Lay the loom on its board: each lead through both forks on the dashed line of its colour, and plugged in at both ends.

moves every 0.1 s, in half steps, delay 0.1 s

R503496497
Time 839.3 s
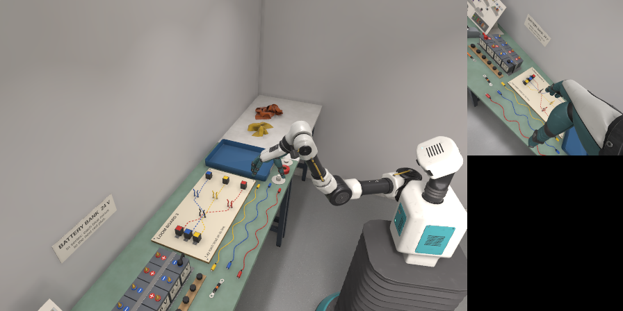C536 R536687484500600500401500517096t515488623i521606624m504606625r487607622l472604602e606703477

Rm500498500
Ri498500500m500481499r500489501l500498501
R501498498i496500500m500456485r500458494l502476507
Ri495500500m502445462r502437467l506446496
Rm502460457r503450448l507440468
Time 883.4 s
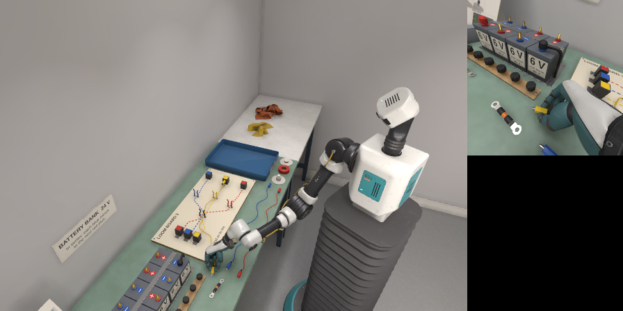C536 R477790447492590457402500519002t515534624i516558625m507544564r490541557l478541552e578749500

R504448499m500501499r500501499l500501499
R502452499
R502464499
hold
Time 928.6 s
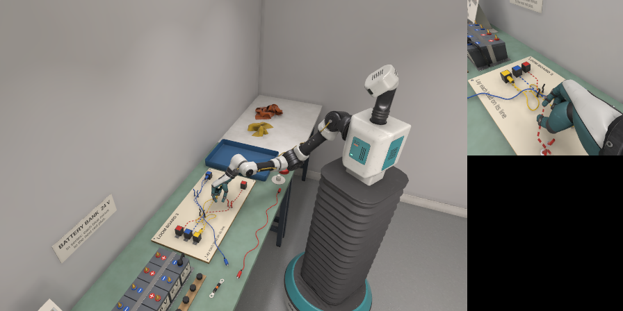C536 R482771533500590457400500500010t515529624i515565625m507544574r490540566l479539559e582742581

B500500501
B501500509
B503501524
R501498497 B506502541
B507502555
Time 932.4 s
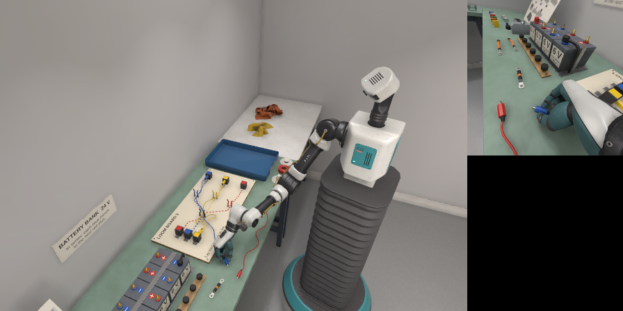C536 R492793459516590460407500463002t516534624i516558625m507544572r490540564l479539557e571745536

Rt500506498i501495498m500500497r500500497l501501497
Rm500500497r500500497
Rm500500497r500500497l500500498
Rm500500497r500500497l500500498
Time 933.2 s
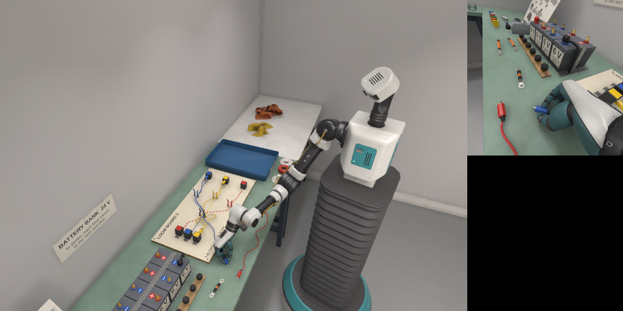C536 R491791459516590460407500463003t516534624i516559625m507544565r490541558l479540552e571745537

R504446500
R504448500
R502456500r500501499l500501499
R502472500
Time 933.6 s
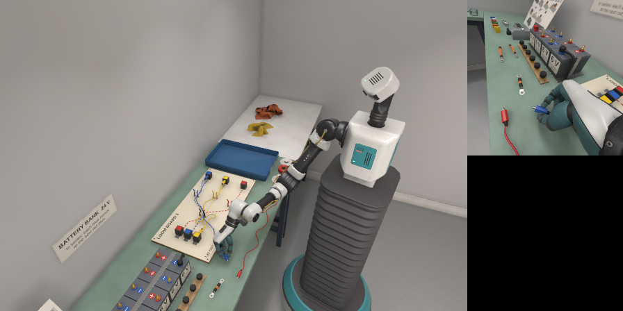C536 R492782459516590460407500463004t516534624i516559625m507545564r490541558l479541552e570745538

hold
hold
hold
R497494516500510500500
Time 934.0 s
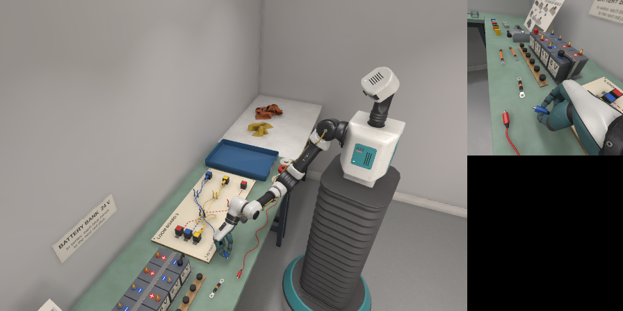C536 R492780459516590460407500463004t516534624i516559625m507545564r490542557l478542551e569744538

R489494532500522500500
R484494549500532500500
R482494553500538500500
R482492555500540500500
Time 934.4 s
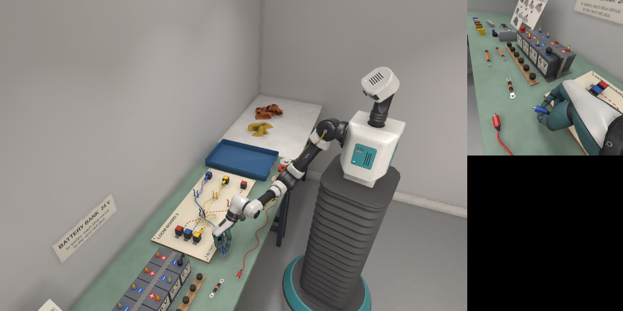C536 R488780466509590458402500481004t516534624i516559625m507545564r490542557l478542551e570746543

R480492555500540502500
R480494555500538502500t501506498i500495499r500501500
R480494555500540500500
R480494555500540500500
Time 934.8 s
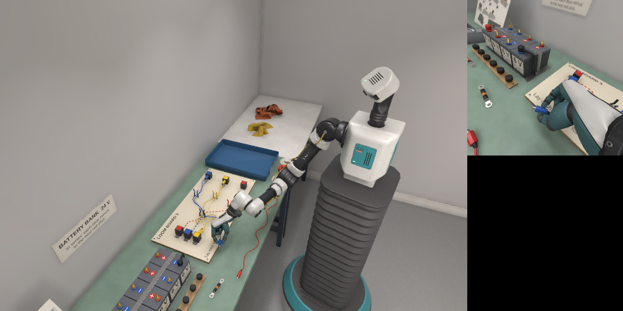C536 R484779477497590457400500508003t516534624i516560625m507545564r490543557l478542551e571746548

R476492555500540500500t501506498i501493498
R467494560502538500500
R455494564502534500500
R441494561502526500500
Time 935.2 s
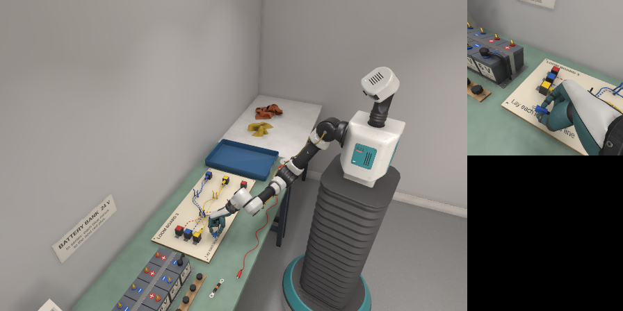C536 R477778488486590459405500532003t516534624i516559625m507545563r490543557l478542551e569745552

R430496557502518500500
R422496551502510500500
R420496548502506500500
R422496544t501508498i501492498r500500499
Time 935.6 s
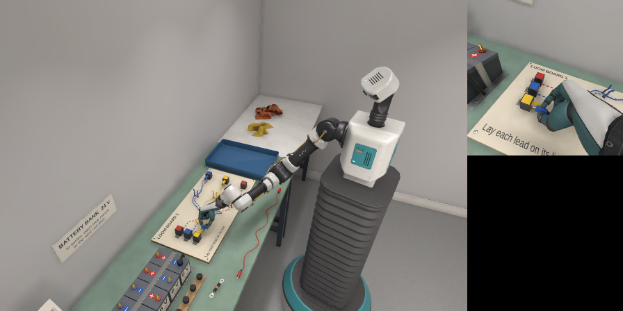C536 R459778500483591462409500541003t516534624i516559625m507545563r490543557l478542551e561739552

R430498539502502500500t501510497i502490497
R449512528t501512496i502488496
R473524515t501513496i502487495m500500499
R490530500t501515495i502485494
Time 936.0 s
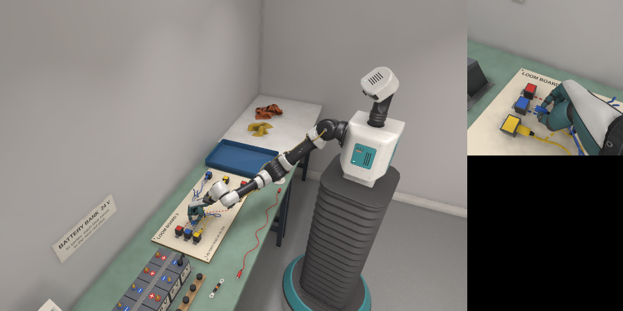C536 R450781505483591462409501541003t517535624i516559625m507545563r490543556l478542551e555734548

R498524492t500509497i501490497
R502512492t500506498i501494498
hold
Rm500500501
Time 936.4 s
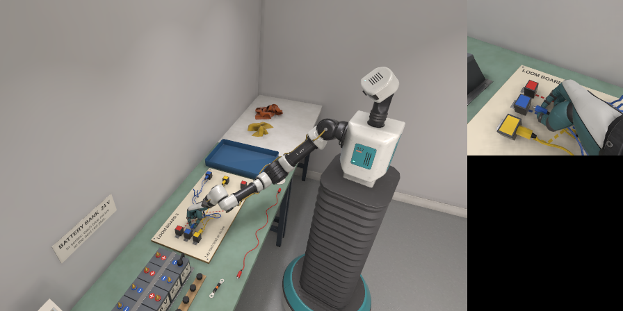C536 R449785504483591462409500541003t516534624i516559625m507545563r490543556l478542551e555734544

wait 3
R504496500
hold
hold
R504494500500498500500
R504494500500496502500
R502494500498494502500
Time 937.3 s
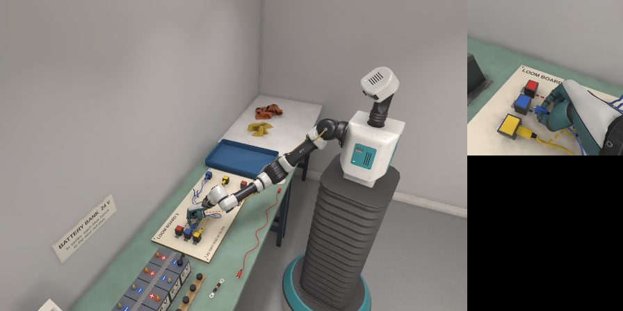C536 R450785504483591462409500541003t517534624i516559625m507545563r490543556l478542551e555734545

R502496498498494502500
R500494498498494500500
R502496496
R500494496
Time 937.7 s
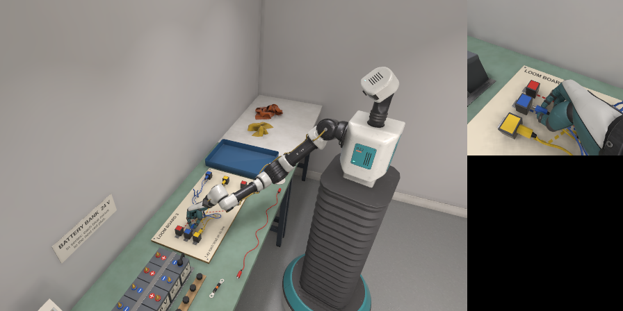C536 R449785503484591461407500537003t517534624i516559625m507545563r490543556l478542551e555734545

R502496494
hold
R502496494
hold
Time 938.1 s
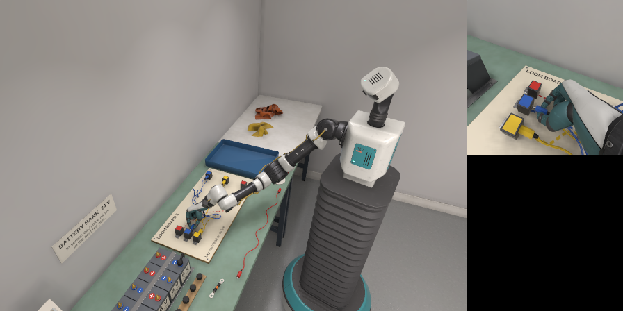C536 R449785502484591461407500537003t517534624i516559625m507545563r490543556l478542551e555734544

R502494494
R502494496
R502496494
R502496494
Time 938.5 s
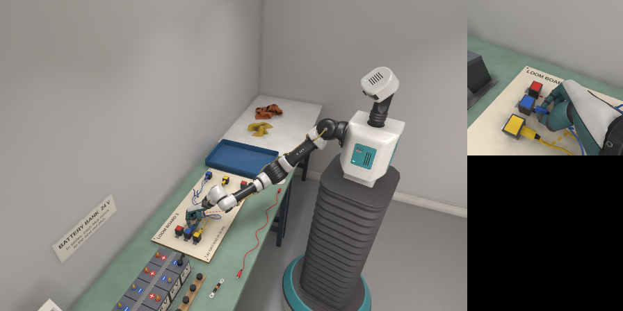C536 R449785502484591461407500537003t516534624i516559625m507545563r490543556l478542551e554733543

R502496494t500507498i501492498
R502496494500496502500t501509498i502490497
R500496494500492502500t501510497i502489496
R500496494500488500500t501512496i502487495m500500499
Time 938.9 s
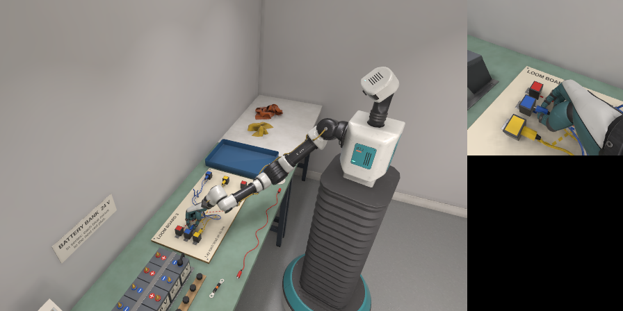C536 R449785501484591461407499536003t515535624i516559625m507545563r490543556l478542551e554733543

R498494494498486500500t502513496i503485495
R502494494498500500500t502515495i503484494
R508494492498518500500
R510496490500526500500
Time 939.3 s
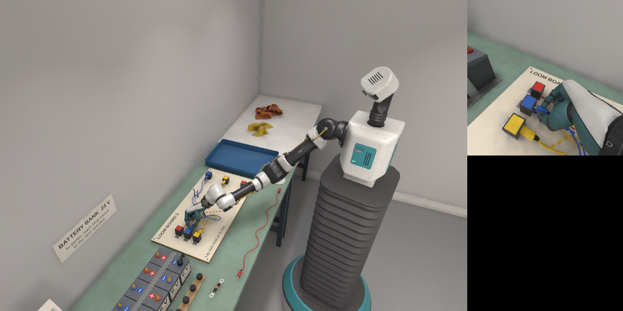C536 R448785501486591460406500533002t515535624i516559625m507545563r490543556l478542551e554733542

R508496490500522500500
R504494492500504502500
R500494494498488502500
R498496496498484500500
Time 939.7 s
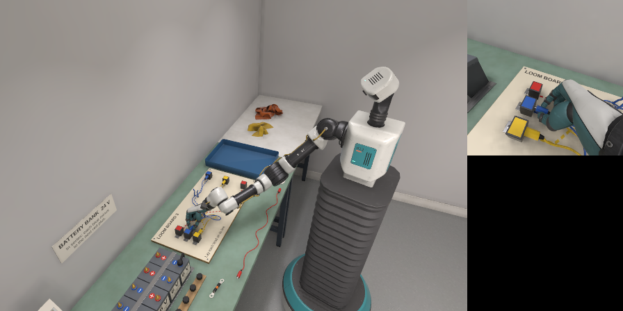C536 R449785501482591462409499542002t515535624i516559625m507545563r490543556l478542551e555733541

hold
hold
hold
hold
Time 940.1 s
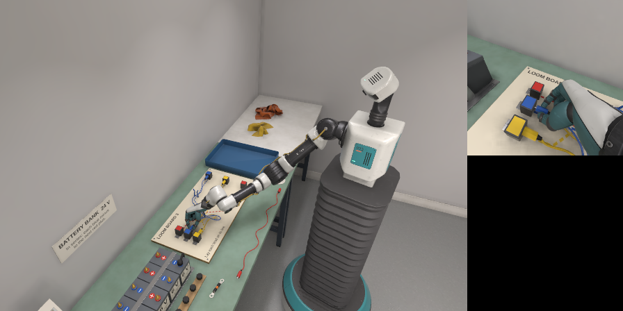C536 R448785501484591461407500537002t515535624i516559625m507545563r490543556l478542551e554733541

Rt501507498i501492498
R504496496t499500500i500499500
R504496498t500498500i500502500
R504496502t500497500i500503500
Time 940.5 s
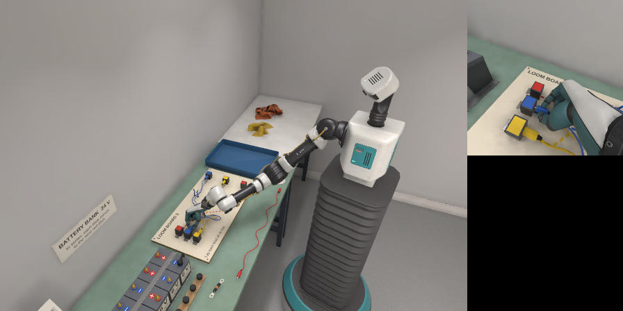C536 R449785500484591461407500537004t514534624i516561626m507545563r490543556l478542551e554733542

R506498510t501498500
R511500520
R511500524t501499500m500500502r500498502l500499501
R511500524t500498501i500501500m499499507r500499504l500499503
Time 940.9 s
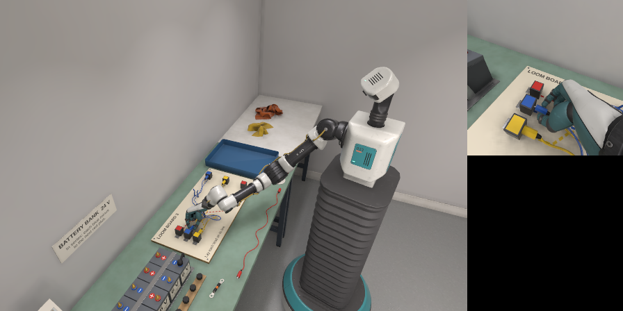C536 R449785502484590460407500537007t515532624i516563626m507545563r490542556l478542551e555734545

Rm499499505l500499503
R506496506r500500502
Rt500499500m500500502r500500502l501498503
Rl501498503
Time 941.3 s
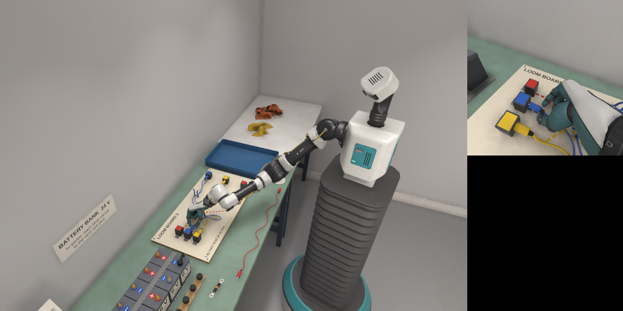C536 R450785505484590460407500536009t515530625i516564626m506544568r490541561l478540555e556735548

Rm500500502r500500502l501499503
Rm500500502r500500502
Rm500500502r500500502l500500502
Rm500500502r500500502
Rm500500502r500500502
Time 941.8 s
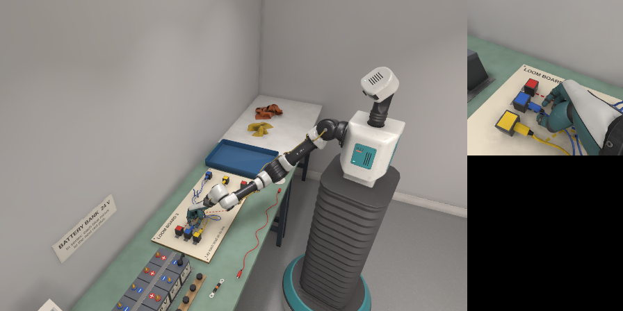C536 R450786505484590460407500536010t515529625i516564626m506543572r490541565l479539559e556735548

Rt500506500i500494500m500500503r500499502l500500501
R504496500
Ri500494500
Rt500505500i501494500
R504496498t500505500i501494500
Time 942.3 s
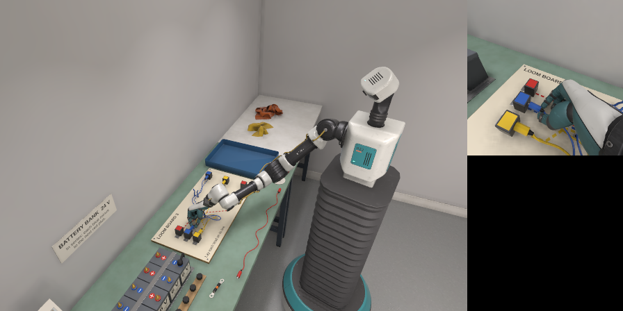C536 R450786505484590460407500536001t515535625i516558626m506543574r490540566l478539559e556735548

Rt500501499i500497499
Rt501511496i502487495m500500499r500500499l501501499
R502494494t502521491i504478490m500500497r500500497l501501497
R500494490t503530487i506470485
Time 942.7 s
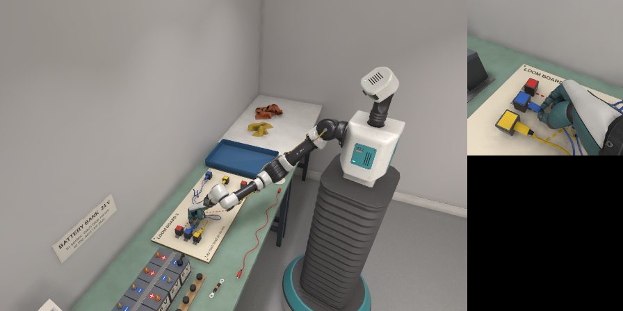C536 R450786505484591461407500537000t515537624i516555626m506544573r490540565l479539558e556735548

R499494486m500500497r500500497l500500497
R499494482t503527488m500500497r500500497
R497492480m500500497r500500497l500500498
R497492480m500500497r500500497l501501498
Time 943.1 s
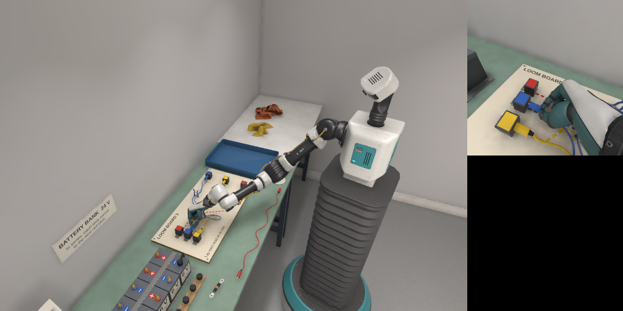C536 R450786504484591461407500537000t515539624i516556626m506544569r490540561l479539555e555734546

Rm500500497r500500497l501501498
hold
Rm500500497r500501498l500500498
hold
hold
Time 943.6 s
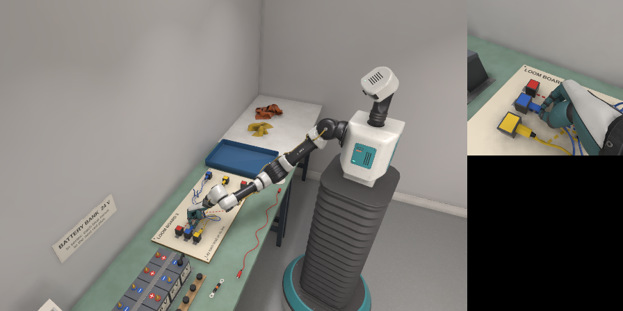C536 R450785504484591461407500537000t514539624i516556626m506544565r491541557l479540552e555734545

R502496494m500501498r499501499l500501499
R504496500
R504496500
R504496500r500501499l500501500
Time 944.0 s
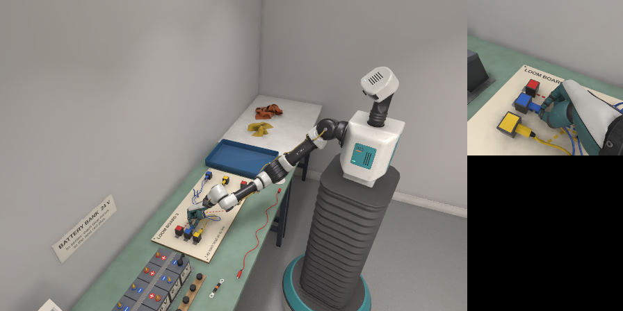C536 R450785504484591461407500537000t515539624i516555626m507545563r490542557l478541551e555734546

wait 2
Rt503523489i505474487r500501500
Rt501511495i502487494m500499504r500499502l500500502
Rt500496500i500503499m500497507r500498505l501497505
Rt500491501i499509500m500499506r500498509l501497507
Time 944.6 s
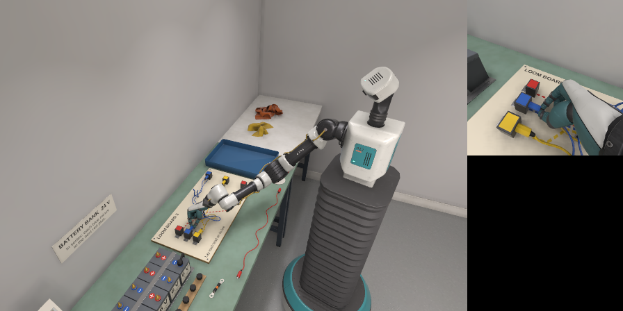C536 R450786504484590460407500537000t515538624i516556625m507544565r490542557l478542552e555734546

Rt500490501i499510500
Ri499509500m500500502l500500504
Rt500497500i500503500m500500502r500500502
Ri500499500m500500502l500500501
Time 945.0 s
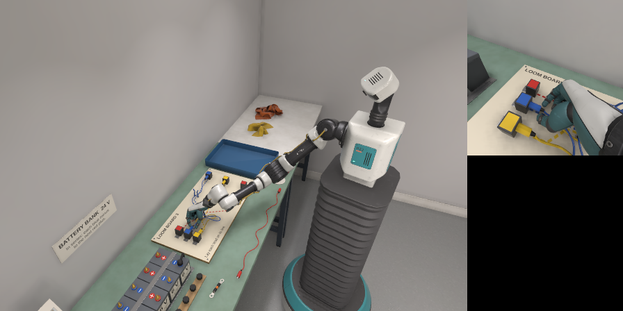C536 R450785504484590460407500536011t515529624i515566625m507543571r490540565l479539559e555734546

Rt500501500m500500502
Rm500500502
R502484500
R502460500m499501501
R508438504502500500500
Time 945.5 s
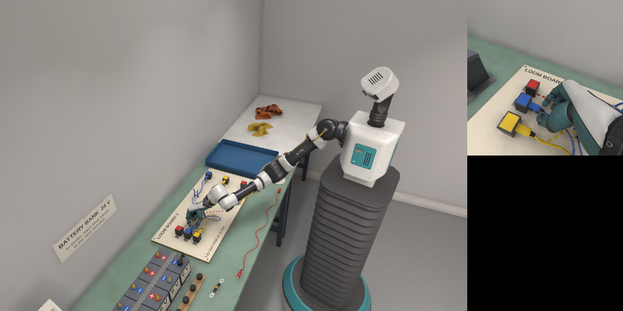C536 R450784504484590460407500537009t515529624i515564625m507543573r490540566l478539560e555734547

R520428507504498500500
R543438514508496498500
R569456523514494497500
R591478530520492495500
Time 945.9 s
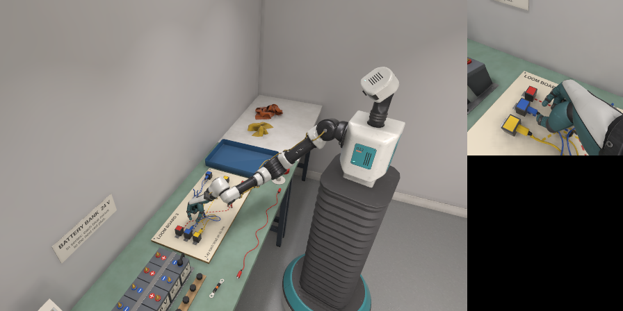C536 R455772506485592464406499535010t515529624i515564625m506544574r490540566l478539560e556735558

R604490533522490495500
R608494535522490495500
R608496537524490493500
R608496535524490493500
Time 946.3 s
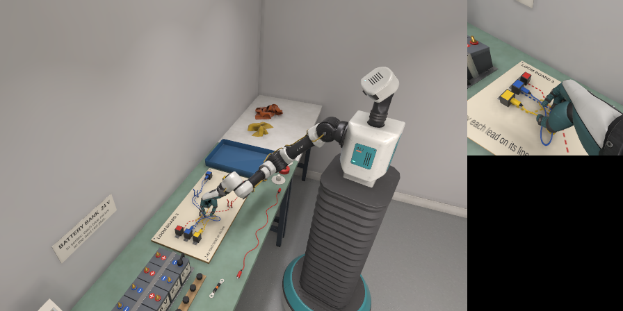C536 R474771513489597476404497529010t515529624i515564625m506544574r490540566l478539560e562735575

R608496535524490493500
R608496535522490493500
R606496535522490493500
R606498535524490493500
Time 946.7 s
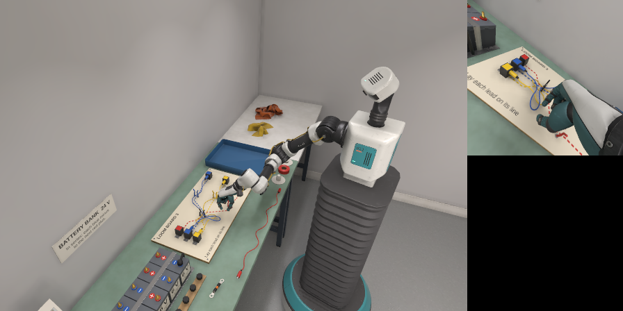C536 R494770520494599490403496523010t515529624i515564625m506544574r490540566l478539560e567731589

R608498533524490495500
R608498533524490495500
R606500533524490493500
R606500533524490493500
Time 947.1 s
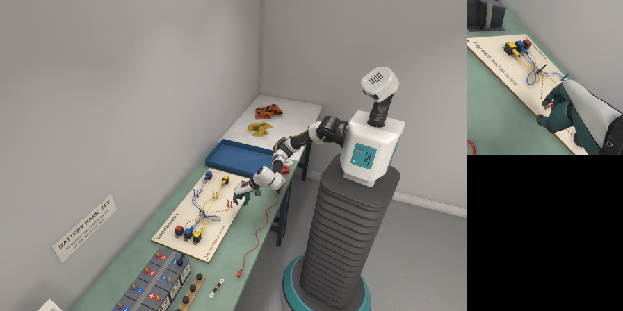C536 R517770529498600507401497515010t515529624i515564625m506544574r490540566l478539560e576733595

R605500531524490493500
R608500533524492495500
R603500531524492495500
R591500526520492495500
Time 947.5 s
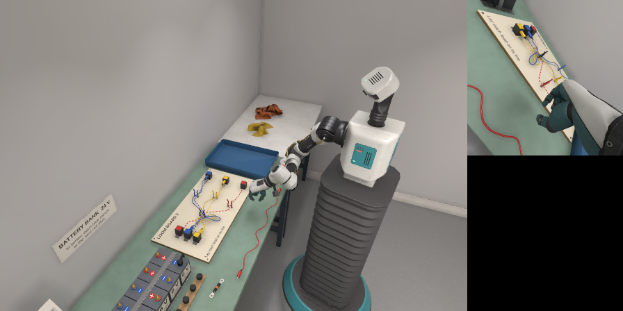C536 R538770536500598522400498508010t515529624i515564625m506544574r490540566l478539560e600745591

R571500519516494495500
R545500512510496498500
R520500505506498498500
hold
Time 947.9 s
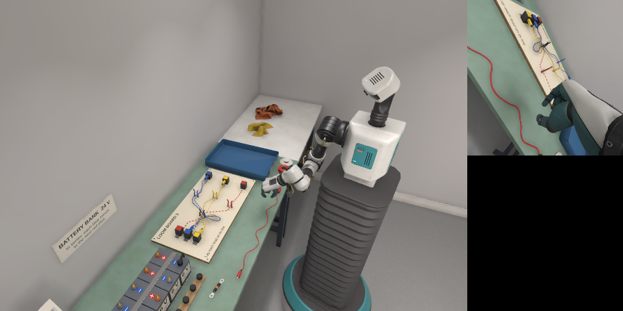C536 R548770540501596529400499505010t515529624i515564625m506544574r490540566l478539560e615749587

hold
hold
hold
hold
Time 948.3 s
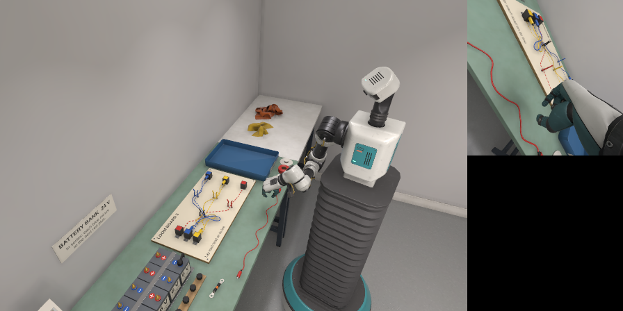C536 R548770540502595530400500505010t515529624i515564625m506544574r490540566l478539560e615749587

R502498494
R500500492
hold
hold
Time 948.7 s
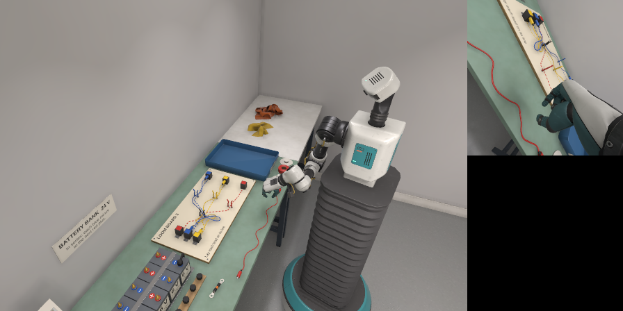C536 R548771540502595530400500505010t515529624i515564625m506544574r490540566l478539560e615749586

hold
hold
B500501494
B499502481
B497503464
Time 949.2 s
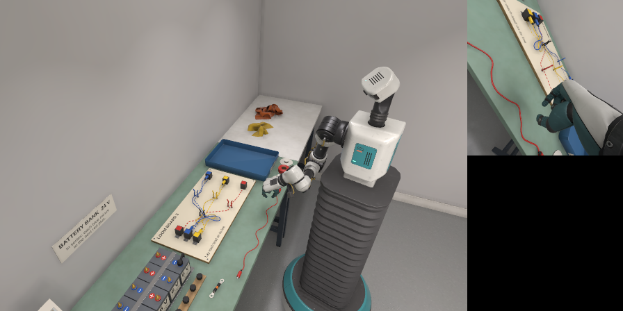C536 R548771543503595530400500509010t515529624i515564625m506544574r490540566l478539560e617749586

B496505449
B495506438
B495507433
B495507431
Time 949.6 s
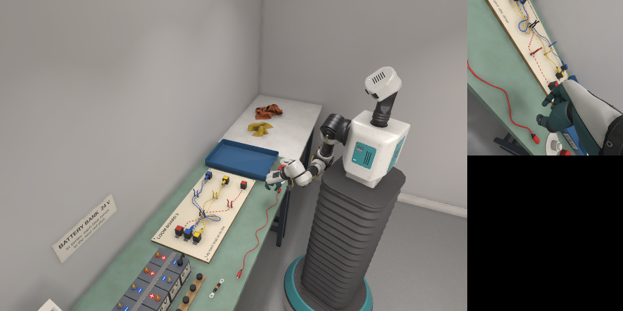C536 R556771560507596529403500524010t515529624i515564625m506544574r490540566l478539560e632749591

B496506437
B496505447
B497504460
B498502478
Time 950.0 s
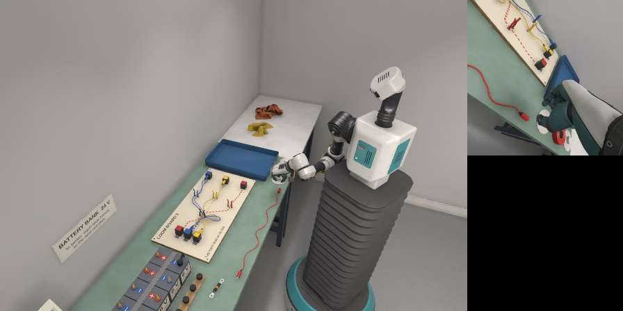C536 R565771574512596527408500540010t515529624i515564625m506544574r490540566l478539560e645749594

hold
hold
hold
hold
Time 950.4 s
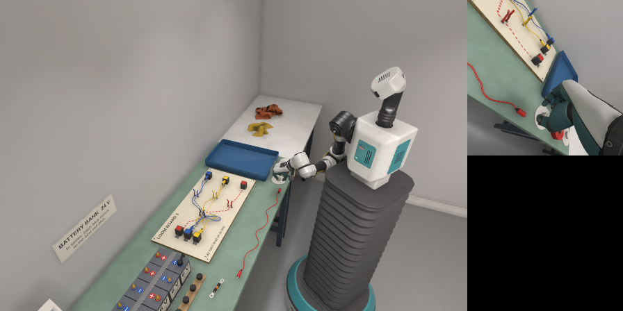C536 R566771576512596527409500541010t515529624i515564625m506544574r490540566l478539560e646749594

hold
hold
hold
hold
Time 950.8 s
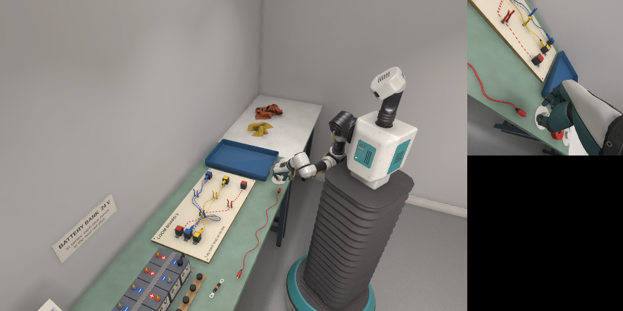C536 R566771575512596527409500541010t515529624i515564625m506544574r490540566l478539560e646749594

R501520497
R501546497
R502572499
R502582499
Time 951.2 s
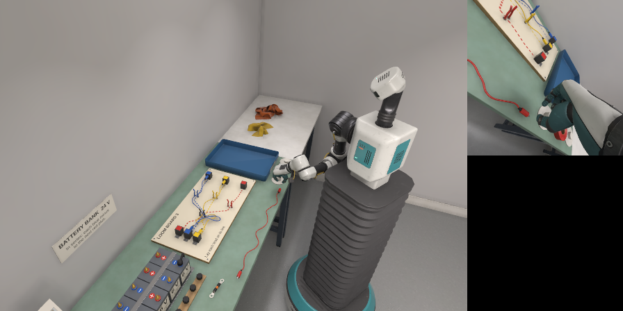C536 R566778576512595527409500541010t515529624i515564625m506544574r490540566l478539560e650749593

R501576497
R501560497
R501540497
R501526497
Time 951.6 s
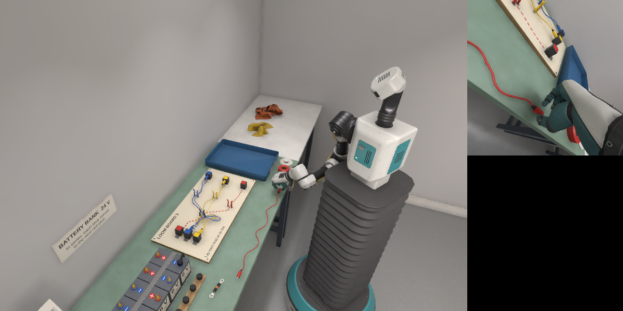C536 R567791576512595527409500541010t515529624i515564625m506544574r490540566l478539560e653748592

R500514496
hold
hold
hold
Rt500505500i500496500
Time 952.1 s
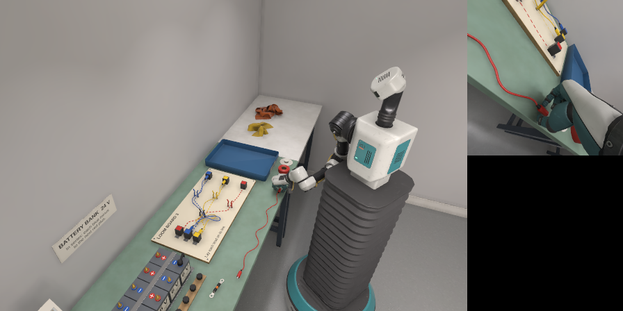C536 R567793576512595527409500541010t515530624i515564625m506544574r490540566l478539560e654748591

R497500499
Rt500505500i500495500
R499500498t500505500i500495500
Rt500501500i500498500
